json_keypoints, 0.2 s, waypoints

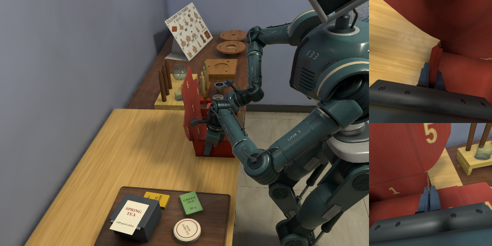R 443 -216 60, 89 -8 -45, -9 -100 0, 2. L 462 14 28, 29 -3 -96, -11 -99 0, 8. Base. Camera 403 1023 878, 11 -81 -57, -99 -6 -10
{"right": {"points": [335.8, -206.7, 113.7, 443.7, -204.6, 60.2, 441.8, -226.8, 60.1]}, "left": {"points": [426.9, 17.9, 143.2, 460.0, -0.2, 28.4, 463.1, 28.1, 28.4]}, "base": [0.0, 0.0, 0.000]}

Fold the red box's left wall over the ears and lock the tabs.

{"right": {"points": [336.6, -208.2, 103.2, 444.7, -205.8, 49.7, 442.6, -229.6, 49.8]}, "left": {"points": [416.4, 18.7, 136.2, 464.1, 1.6, 27.0, 466.5, 21.5, 26.8]}, "base": [-0.1, 0.1, 0.000]}
